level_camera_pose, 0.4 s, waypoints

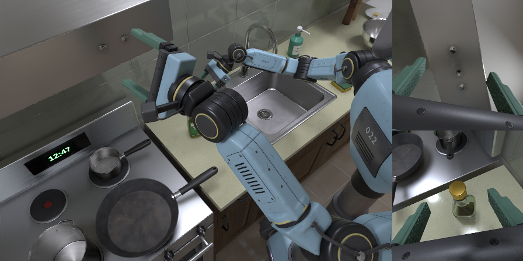R -12 837 912, -70 63 -32, -42 0 91, 86. L -132 335 453, -75 -6 66, 33 -90 30, 92. Camera 1111, -3 77 64, 100 4 0
R497709478430563468458500591086 L467584363425494566533410530092

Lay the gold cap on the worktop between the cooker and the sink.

R487716473429563468458500591052
